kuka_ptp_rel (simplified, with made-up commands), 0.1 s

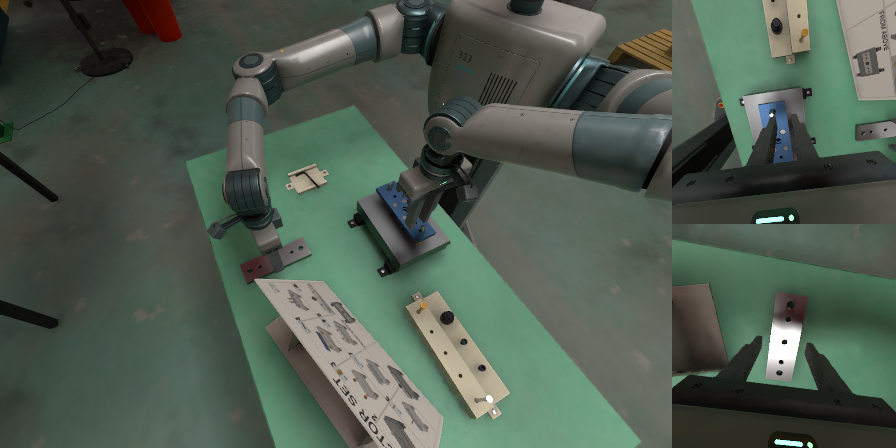R joints 84 28 -87 80 -96 89 72, 700 -171 49, 0 0 -100, -35 -94 0, 78. L joints 120 25 -111 125 -72 69 -19, 451 72 175, 0 0 -100, 93 -36 0, 26. Torso joints 692. Base. Camera 843 190 741, -39 -37 -84, -67 74 -1

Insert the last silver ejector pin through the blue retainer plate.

R: PTP_REL {A1 0.02, A2 0.03, A3 0.01, A4 0.05, A5 0.01, A6 0.01, A7 0.01}
L: PTP_REL {A1 -0.30, A2 2.41, A3 -0.83, A4 -1.02, A5 -0.53, A6 0.78, A7 -3.19}
